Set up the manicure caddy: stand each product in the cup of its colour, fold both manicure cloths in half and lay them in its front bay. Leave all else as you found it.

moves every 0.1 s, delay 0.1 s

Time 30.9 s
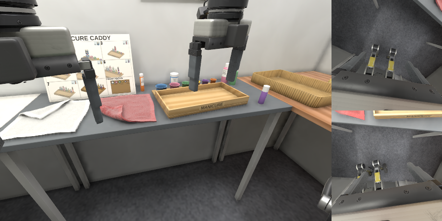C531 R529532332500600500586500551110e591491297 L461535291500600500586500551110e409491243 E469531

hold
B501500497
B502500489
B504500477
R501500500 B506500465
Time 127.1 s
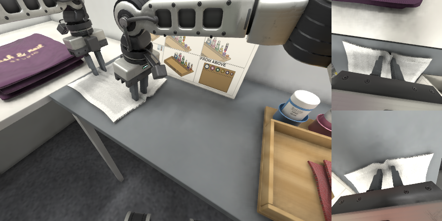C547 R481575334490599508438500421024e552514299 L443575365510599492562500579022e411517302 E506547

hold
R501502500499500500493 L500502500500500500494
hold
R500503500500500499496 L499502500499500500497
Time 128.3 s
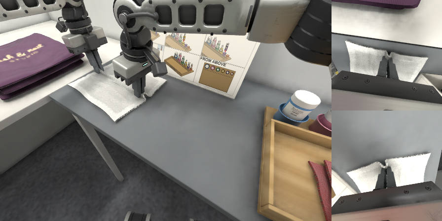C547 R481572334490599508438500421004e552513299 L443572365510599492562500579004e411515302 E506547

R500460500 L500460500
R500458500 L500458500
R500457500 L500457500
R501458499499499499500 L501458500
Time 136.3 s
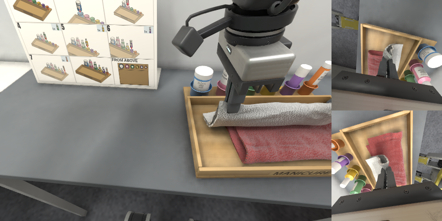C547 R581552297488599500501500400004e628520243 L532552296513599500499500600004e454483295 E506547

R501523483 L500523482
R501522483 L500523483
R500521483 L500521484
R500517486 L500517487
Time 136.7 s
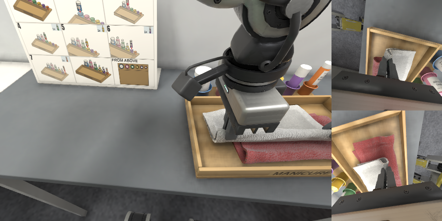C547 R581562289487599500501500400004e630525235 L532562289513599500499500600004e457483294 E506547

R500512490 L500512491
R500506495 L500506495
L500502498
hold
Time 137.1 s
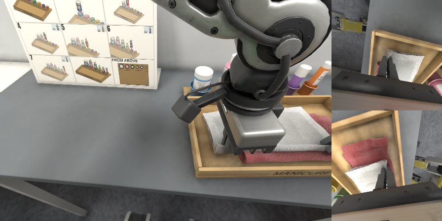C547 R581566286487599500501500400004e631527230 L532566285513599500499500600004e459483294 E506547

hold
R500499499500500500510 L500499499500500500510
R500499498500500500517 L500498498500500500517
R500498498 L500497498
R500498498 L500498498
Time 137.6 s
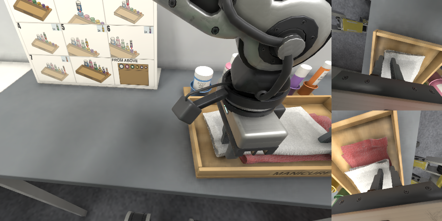C547 R581566285487599500501500400021e631527229 L532566285513599500499500600021e459483294 E506547

R500498499 L500499499
hold
hold
hold
R500494499 L500494499
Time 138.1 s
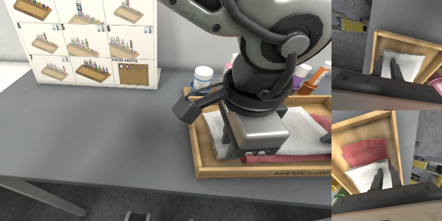C547 R581565285487599500501500400021e631527229 L532565284513599500499500600021e459483294 E506547

R500487498500500500507 L500487498500500500507
R500481498 L500480498
R500475499500500500524 L500475499500500499524
R500467499 L500467500
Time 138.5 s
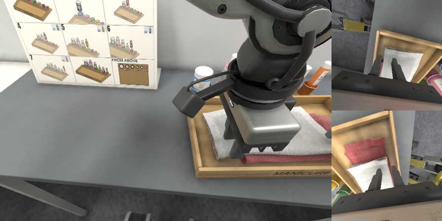C547 R581560284487599500501500400028e631526230 L532560284513599500499500600028e458481293 E506547

R500460500500500500525 L500460500500500500525
R500457500e497484513 L500457499e493488489
R500460500 L500459500e495490490
R500475500 L500475499e498502503
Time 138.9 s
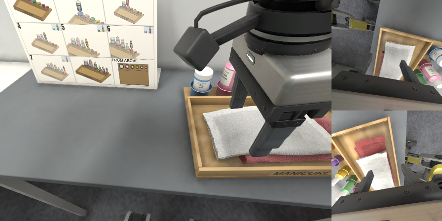C547 R581544284487599500501500400077e630521234 L532544284513599500499500600077e454477289 E506547

R500492500 L500492500e500515516
Le502522521
Le503525520
Le504526519
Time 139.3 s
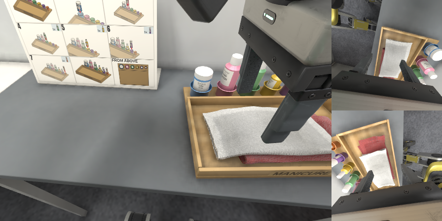C547 R581538284487599500501500400077e629519236 L532538284513599500499500600077e453481294 E506547

R500495500500500500523 L500495500500500500523e505520514
R500483500 L500483500e504505504
R500473500e496483505 L500474499e504498498
R500479500e496484501 L500480499e506506503
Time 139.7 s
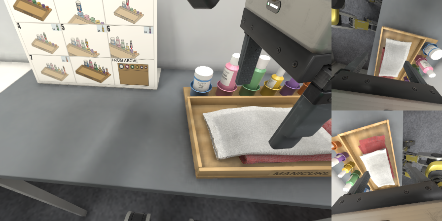C547 R582535284487599500501500400100e629518237 L532535284513599500499500600100e454489299 E506547

L500492500e509517509
Le510522512
Le511523511
R500496500500500500510 L500497500500500500510e511520508
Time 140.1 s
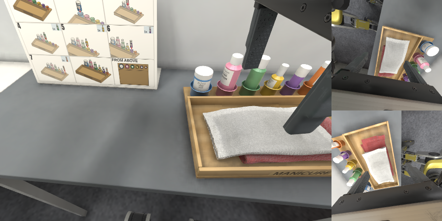C547 R582529284487599500501500400100e628513238 L532529284513599500499500600100e457494302 E506547

R500489500e498490498 L500490500e509510503
R500487500e497487497 L500488500
Re498492498
hold
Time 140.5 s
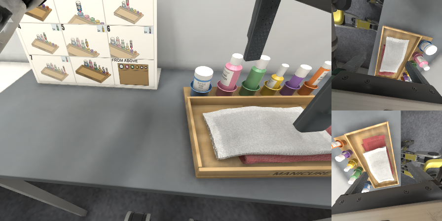C547 R582526284487599500501500400110e627510237 L532526284513599500499500600110e461499304 E506547

L500500500
hold
hold
hold
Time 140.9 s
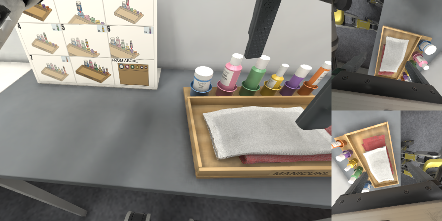C547 R582526284487599500501500400110e627510237 L532525284513599500499500600110e461499304 E506547

hold
hold
hold
hold
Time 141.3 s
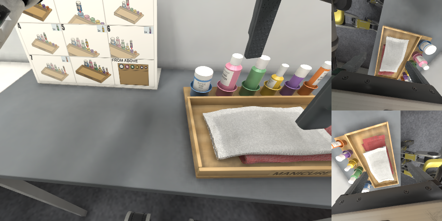C547 R582526284487599500501500400110e627510237 L532525284513599500499500600110e461499304 E506547

done
